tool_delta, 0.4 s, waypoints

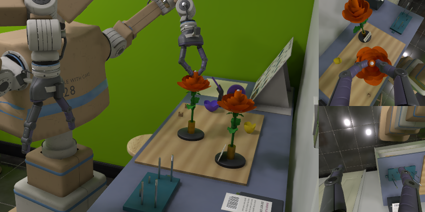R -238 416 850, 0 100 0, 50 0 87, 126, tips 0 -74 146, 0 74 147. L 141 397 1357, 16 85 -50, -95 0 -31, 12, tips 0 15 146, 0 -14 146. Base. Camera 651, 1 36 93, 100 -4 0

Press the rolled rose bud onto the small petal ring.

R499499500t500500500i500500500 L498500508500500500489t500484493i500525488 B501500500
